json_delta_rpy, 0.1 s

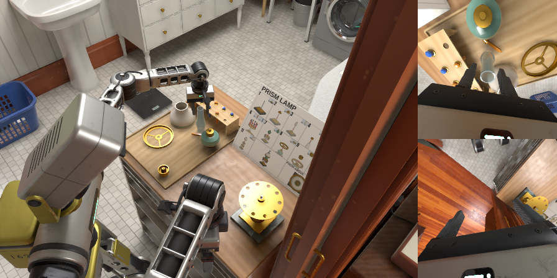R 388 -109 399, 0 0 -100, 0 100 0, 110. L 396 606 125, 0 0 -100, -100 -6 0, 47. Base. Camera 378 -453 1151, 3 66 -75, 100 -5 0

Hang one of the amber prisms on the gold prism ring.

{"left": {"position": {"x": 0.6, "y": 0.8, "z": -1.6}}}
